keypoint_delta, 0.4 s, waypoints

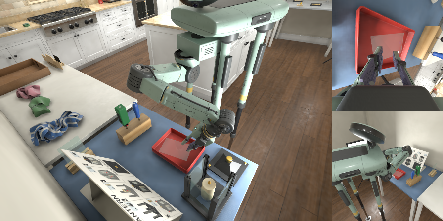R 55 658 500, -52 82 23, -75 -57 34, 26. Base. Camera 1505, -5 66 75, 100 7 0

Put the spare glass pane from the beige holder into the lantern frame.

R323456501539514486534528494 B500500500
